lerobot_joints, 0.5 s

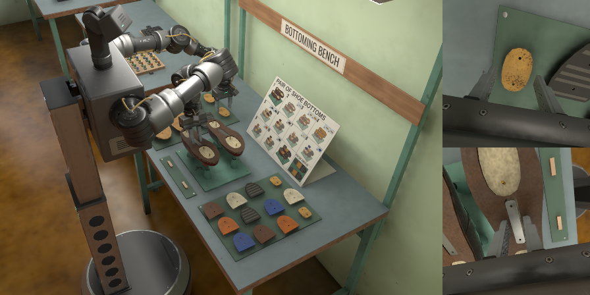R joints 102 -15 -119 109 -68 7 117, 368 -17 141, 1 -23 -97, -100 -5 0, 23. L joints 85 13 -131 49 -53 22 -132, 647 267 35, 0 0 -100, -100 -4 0, 60. Torso joints 837. Base. Camera -173 -1308 1315, 34 67 -66, 89 -46 0
{"right_j1.pos": 101.7, "right_j2.pos": -14.6, "right_j3.pos": -119.2, "right_j4.pos": 108.5, "right_j5.pos": -68.0, "right_j6.pos": 7.3, "right_j7.pos": 116.8, "right_grip.pos": 21, "left_j1.pos": 84.6, "left_j2.pos": 13.1, "left_j3.pos": -130.8, "left_j4.pos": 49.3, "left_j5.pos": -52.7, "left_j6.pos": 21.5, "left_j7.pos": -132.2, "left_grip.pos": 54, "t1.pos": 837.2, "forward.pos": 0.0, "left.pos": 0.0, "turn_left.pos": 0.0}

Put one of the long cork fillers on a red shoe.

{"right_j1.pos": 101.8, "right_j2.pos": -14.6, "right_j3.pos": -119.2, "right_j4.pos": 108.5, "right_j5.pos": -68.1, "right_j6.pos": 7.4, "right_j7.pos": 116.8, "right_grip.pos": 23, "left_j1.pos": 81.6, "left_j2.pos": 12.4, "left_j3.pos": -128.1, "left_j4.pos": 45.0, "left_j5.pos": -54.1, "left_j6.pos": 20.5, "left_j7.pos": -135.6, "left_grip.pos": 54, "t1.pos": 836.4, "forward.pos": 0.0, "left.pos": 0.0, "turn_left.pos": 0.0}
